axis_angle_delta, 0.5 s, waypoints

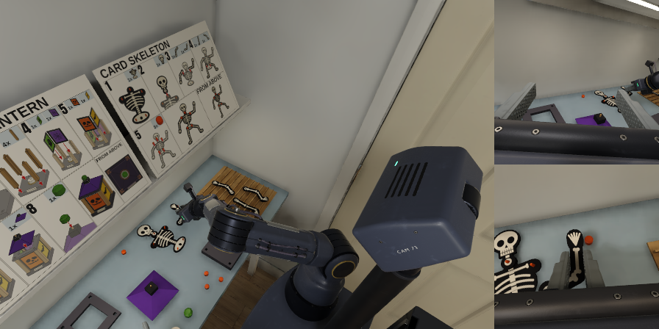R 629 -144 53, 71 -2 -71, -2 -100 0, 18. L 361 307 246, 92 -39 -7, -38 -92 6, 110. Base. Camera 68 346 1053, 36 -61 -70, -81 -58 10

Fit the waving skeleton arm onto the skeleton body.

right position: 3.8 3.2 -1.0; rotation: 0.02 -0.08 1.00 0.1; gripper: 0.0
left position: 0.0 0.0 0.0; rotation: 0.61 -0.79 0.02 0.1
base: 0.0 0.0 0.0
